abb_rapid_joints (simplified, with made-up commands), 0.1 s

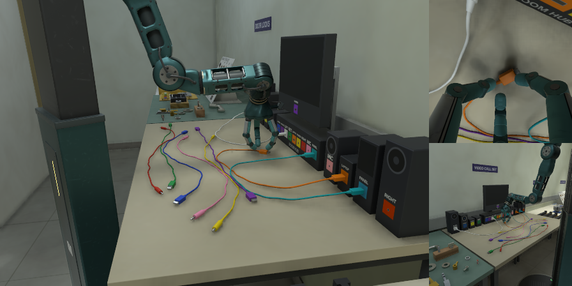R joints 33 10 84 39 -88 96, 424 -145 880, 1 -2 -100, -63 -77 1, 29, tips 0 -17 153, 29 17 153, -15 9 153. Torso joints 824. Base. Camera -306 -850 1210, 58 75 -30, 79 -62 -3
MoveAbsJ [33.5,9.6,83.9,39.4,-88.2,96.0], v10, fine, tool0;
g_MoveTo 28.9;
Set_thumb [0.0,-17.2,152.6];
Set_index [29.3,16.9,152.5];
Set_middle [-14.9,8.6,152.6];
Set_torso [824.2];
Set_base [0.0,0.0,0.0];

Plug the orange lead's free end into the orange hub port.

g_MoveTo 32.1;
Set_index [33.0,18.9,152.1];
Set_middle [-15.0,8.6,152.5];
